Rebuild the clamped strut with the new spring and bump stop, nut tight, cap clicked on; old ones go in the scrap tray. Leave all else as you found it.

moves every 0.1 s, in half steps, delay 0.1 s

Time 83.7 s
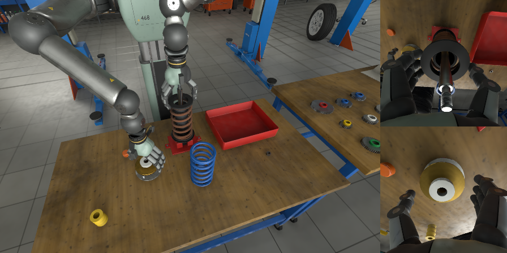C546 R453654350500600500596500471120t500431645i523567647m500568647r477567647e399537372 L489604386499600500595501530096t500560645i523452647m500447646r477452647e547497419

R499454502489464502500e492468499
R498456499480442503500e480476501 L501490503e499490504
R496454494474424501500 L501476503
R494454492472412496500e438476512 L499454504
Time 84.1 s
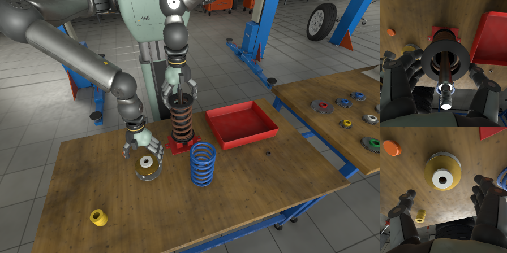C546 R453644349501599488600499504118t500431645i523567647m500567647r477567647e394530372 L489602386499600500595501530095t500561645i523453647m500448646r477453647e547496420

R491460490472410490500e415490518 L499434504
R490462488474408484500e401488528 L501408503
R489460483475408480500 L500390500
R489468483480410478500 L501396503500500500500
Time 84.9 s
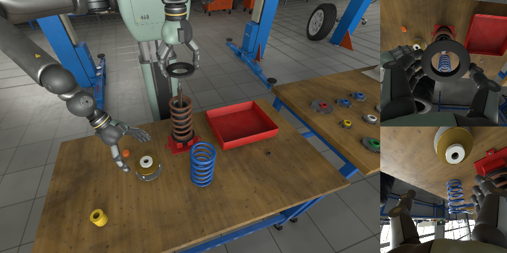C546 R449627341553584491518499598118t500431645i523567647m500567647r477567647e359527385 L491569385499600499595501530095t500561645i523453647m500448646r477453647e548478431

R493466468501426475500 L575526469
R496474475502446482500 L587552465e533528497
R501480485502468488500 L591568465e532536492
R499488497502484494500 L592578463e532546488
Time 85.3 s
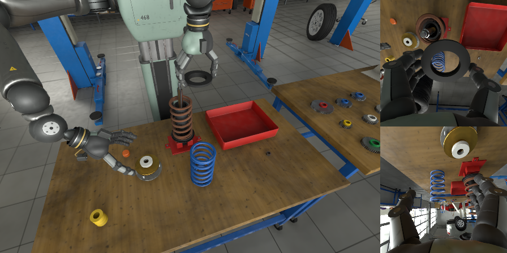C546 R448622334564574519471500596118t500431645i523567647m500567647r477567647e365528382 L508577377499600500595501530095t500561645i523453647m500448646r477453647e555481433

L587580465e529550485
R499498504 L584586466e525552483
L582590468e522560480
L579598469e527580478
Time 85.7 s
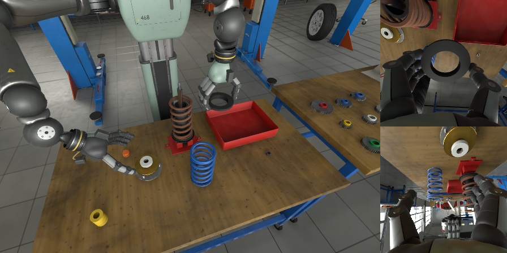C546 R448621334565573523467500594118t500431645i523567647m500567647r477567647e368527380 L526595369499600500595501530095t500561645i523453647m500448646r477453647e562491430

L572600471e529594478
L564604474e520594480
L557608478e509594480
L549614481e497598478
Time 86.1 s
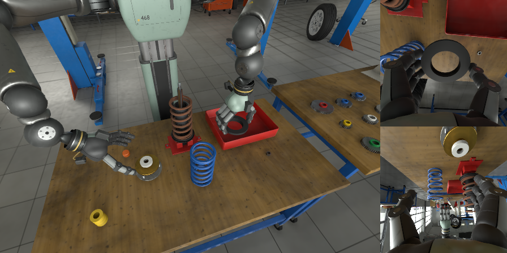C546 R448621334564573523467500594118t500431645i523567647m500567647r477567647e368527380 L543621362499600500595501530095t500561645i523453647m500448646r477453647e568514425

L541618485e487592478
L530618487e481596481
L522616491
L514610497
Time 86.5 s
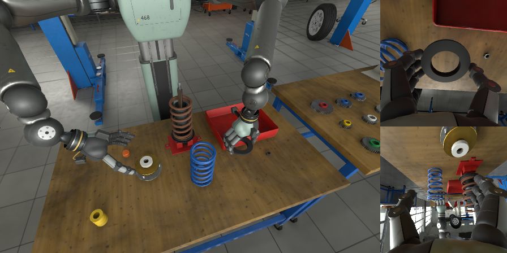C546 R448621334564573523467500594118t500431645i523567647m500567647r477567647e368527380 L551647359499600501595501531095t500561645i523453647m500448646r477453647e565535421

L505590498
L500568500
L499548502e477550500
L499530504e485540501
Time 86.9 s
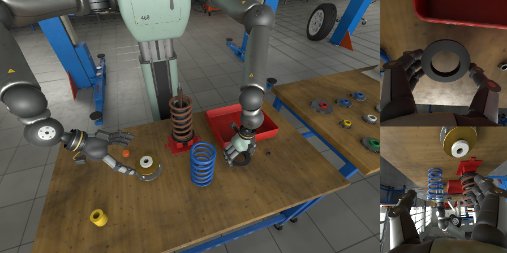C546 R448621334564573523467500594118t500431645i523567647m500567647r477567647e368527380 L551663358499600500595501530095t500561645i523453647m500448646r477453647e559547420

L501520504
hold
hold
hold
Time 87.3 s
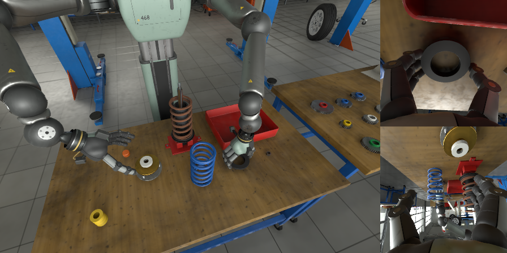C546 R448621334564573523467500594118t500431645i523567647m500567647r477567647e368527380 L551666358499600500595501531095t500561645i523453647m500448646r477454647e558550420

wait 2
R503498503
hold
R502496505
hold
R501498503
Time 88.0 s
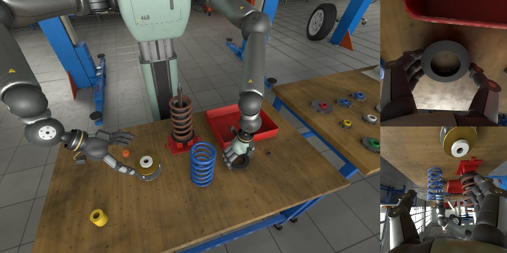C546 R448621334564573523467500594118t500431645i523567647m500567647r477567647e368527381 L551666358499600500595501531095t500561645i523453647m500448646r477454647e558550420

hold
R501498503 Lt500493501i500503500m500505500r500502500
L501498503499502502500t500499500i500500501m500500501r500500501
Lt500501500i500499500m500499500r500499500
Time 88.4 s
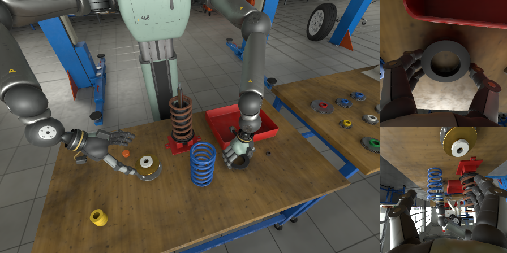C546 R448621334564573523467500594118t500431645i523567647m500567647r477567647e368527380 L551666358499600500595501531095t500561645i523453647m500448646r477453647e558550420

L501498503500500500500
Lt500501500i500499500m500499500r500499500
L499498504t500501500m500499500
L499490504500502500500t500505500i500495500m500495500r500495500
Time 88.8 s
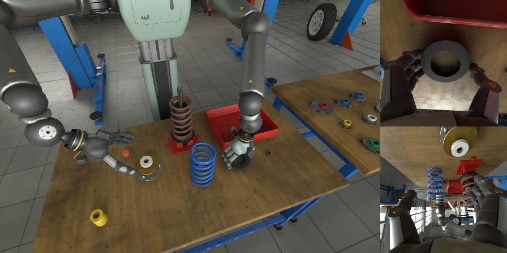C546 R448621334564573523467500594118t500431645i523567647m500567647r477567647e368527380 L552666358499600500595501530099t500563644i523452647m500446646r477452647e558550420

L501476504t500506500i500489500m500493500r500488500
L501452503t500506500i500486500m500491500r500486500
L501426504t500506500i500486499m500490500r500486499
L496400505t500507500i500488499m500489500r500488499
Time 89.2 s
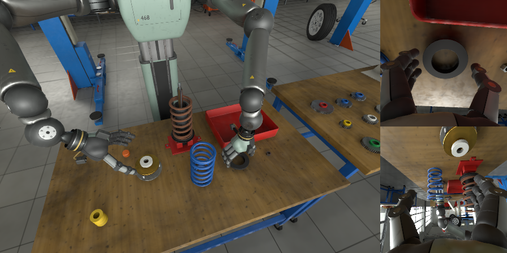C546 R448621334564573523467500594118t500431645i523567647m500567647r477567647e368527380 L551661358499600500596501529111t500568644i523442647m500440647r477441647e561547420

L491382507t500505501e526422509
L483372511t500501501i500495500r500495500
L478370513501498498500
L471374517
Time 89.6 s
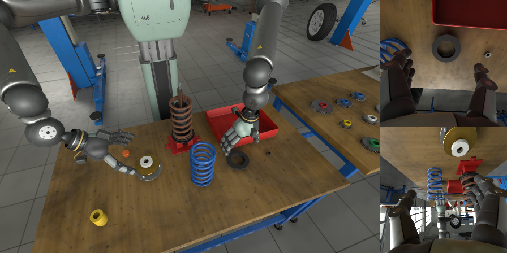C546 R448621334564573523467500594118t500431645i523567647m500567647r477567647e368527380 L549637359499600499596501529126t500574645i523430646m500429646r477429646e569530423

L461376520
L451378525e491420507
L441386530e478406507
L430392535e471406509
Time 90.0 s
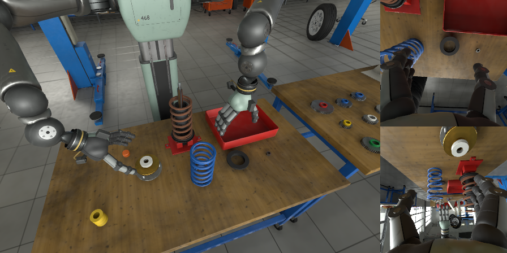C546 R448621334564573523467500594118t500431645i523567647m500567647r477567647e368527380 L541610363500600499595500530126t500573645i523429647m500428647r477429647e571514427

L422400540e463412508
L415408542e459424507
L407418545e453430507
L402430548502498501500e452440504
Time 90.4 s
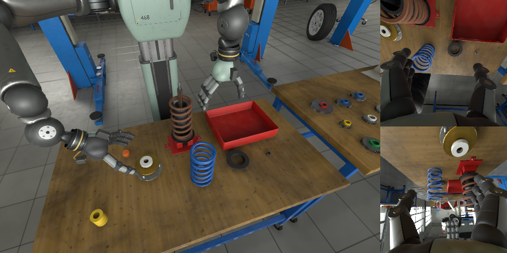C546 R448621334564573523467500594118t500431645i523567647m500567647r477567647e368527380 L522586372500600499595500530126t500573645i523429647m500428647r477429647e562491431

L397438550e451452500
L397450550e445454499
L400462549e444462497
L419488541e457486489
